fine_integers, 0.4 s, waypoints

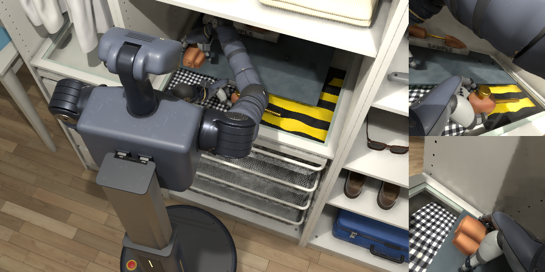R 591 37 983, 0 0 -100, 16 99 0, 96, tips 15 -9 124, 21 102 125, 5 101 125, -12 101 121, -28 102 103. L 427 -169 978, -9 -83 -56, -99 12 -1, 46, tips 16 -16 124, 25 -76 125, 7 -78 126, -10 -43 56, -22 -42 51. Base. Camera -547 -356 2424, 48 16 -86, 26 -97 -4
59083,3675,98276,-2448,-31299,-21,9552,1536,-936,12394,2120,10174,12523,450,10058,12532,-1224,10139,12149,-2825,10249,10334,42749,-16917,97846,15139,-17109,8172,4598,1603,-1606,12433,2483,-7638,12530,674,-7770,12550,-1009,-4326,5573,-2196,-4191,5093,0,0,0

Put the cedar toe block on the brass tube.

59098,3726,98425,-2610,-31277,-53,8184,1543,-245,12468,2117,9344,12536,389,9281,12530,-1222,9356,12142,-2729,9852,10542,42718,-16918,97343,15163,-17088,8121,3188,1767,-5417,11238,2217,-5575,12059,603,-5799,11895,-1039,-4268,5578,-2101,-4056,5214,31,-10,0
